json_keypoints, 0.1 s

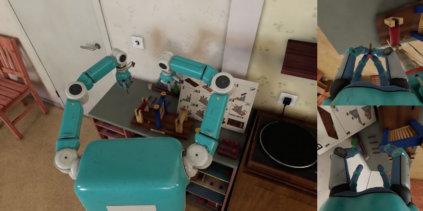R 536 -157 272, 32 -1 -95, -5 100 -3, 58, tips 0 -36 123, 36 0 123, 0 36 123, -36 0 123. L 578 96 227, 0 0 -100, 12 -99 0, 9, tips 0 11 121, 12 0 121, 0 -12 122, -11 0 122. Base. Camera -451 -182 1125, 69 7 -72, 1 -100 -8
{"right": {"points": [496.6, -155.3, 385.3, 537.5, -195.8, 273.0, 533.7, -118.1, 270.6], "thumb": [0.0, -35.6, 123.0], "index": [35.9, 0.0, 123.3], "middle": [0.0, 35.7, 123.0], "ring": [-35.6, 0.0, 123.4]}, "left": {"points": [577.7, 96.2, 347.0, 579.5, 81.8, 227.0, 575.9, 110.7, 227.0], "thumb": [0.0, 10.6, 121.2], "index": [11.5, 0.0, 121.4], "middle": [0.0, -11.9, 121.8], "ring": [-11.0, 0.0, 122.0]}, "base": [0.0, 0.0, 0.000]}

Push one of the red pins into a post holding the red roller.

{"right": {"points": [496.3, -157.1, 385.6, 537.1, -197.4, 273.3, 533.5, -119.8, 271.0], "thumb": [0.0, -36.0, 123.4], "index": [35.6, 0.0, 123.2], "middle": [0.0, 35.8, 122.8], "ring": [-35.8, 0.0, 123.4]}, "left": {"points": [577.1, 94.2, 347.0, 578.4, 84.4, 226.9, 576.0, 104.3, 227.0], "thumb": [0.0, -12.5, 104.3], "index": [-19.5, 0.0, 97.4], "middle": [-1.0, 23.1, 91.8], "ring": [23.0, 0.0, 91.0]}, "base": [1.0, 1.1, -0.018]}
